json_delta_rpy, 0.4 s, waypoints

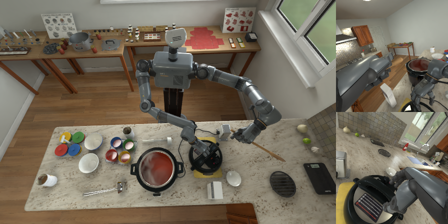R 558 265 186, -11 17 -98, 55 83 8, 57, tips 17 10 124, 27 83 125, 6 84 125, -16 84 121. L 581 391 463, 5 -48 -87, -87 41 -28, 0, tips 57 -99 77, 25 -46 56, 6 -44 53, -14 -42 47. Base. Camera 922 70 1272, -51 -7 -86, -11 99 -1

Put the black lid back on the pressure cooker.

{"right": {"position": {"x": 2.2, "y": 58.6, "z": -25.8}, "rotation": {"roll": -10.0, "pitch": -7.2, "yaw": -6.4}, "thumb": {"thumb_x": 0.1, "thumb_y": 0.0, "thumb_z": 0.0}, "index": {"index_x": -0.1, "index_y": -0.4, "index_z": 0.0}, "middle": {"middle_x": 0.0, "middle_y": -0.5, "middle_z": 0.0}, "ring": {"ring_x": 0.1, "ring_y": 0.2, "ring_z": 0.0}}, "left": {"position": {"x": -0.3, "y": -0.4, "z": 0.3}, "rotation": {"roll": 0.0, "pitch": -0.1, "yaw": 0.0}, "thumb": {"thumb_x": 0.2, "thumb_y": -0.2, "thumb_z": 1.0}, "index": {"index_x": 0.0, "index_y": -1.3, "index_z": -0.8}, "middle": {"middle_x": 0.0, "middle_y": -2.2, "middle_z": -0.4}, "ring": {"ring_x": 0.0, "ring_y": -1.9, "ring_z": -1.1}}, "base": {"forward": 0.1, "left": 0.0, "turn_left": 0.0}}
